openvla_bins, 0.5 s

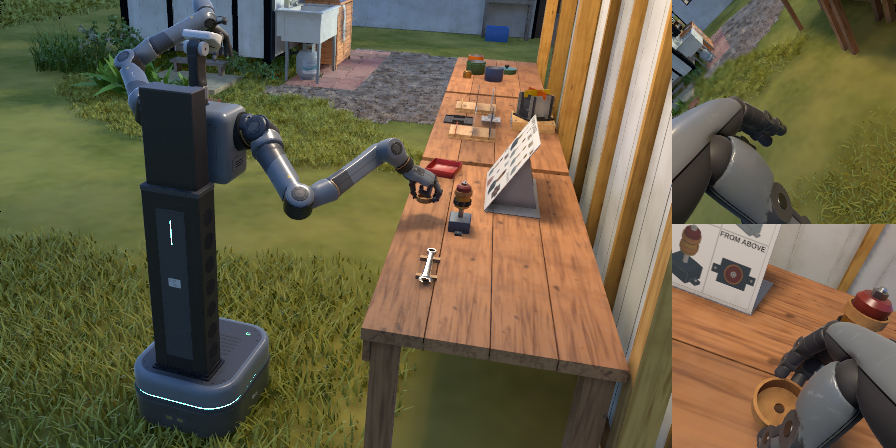R 304 -96 2205, 12 74 66, 95 11 -29, 49, tips 16 13 123, 26 77 125, 6 78 124, -14 43 57. L -467 -686 2636, -4 91 41, -31 38 -87, 96, tips 17 13 122, 29 -106 123, 6 -107 125, -18 -107 121. Base. Camera 1719, 4 -91 -41

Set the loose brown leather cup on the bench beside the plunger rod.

137 152 159 129 127 128 90 128 128 128 128 128 128 128 128 128 128 128 128 128 128 128 128 128 128 255 128 128 128 128 128 128 128 128 128 128 128 128 128 128 128
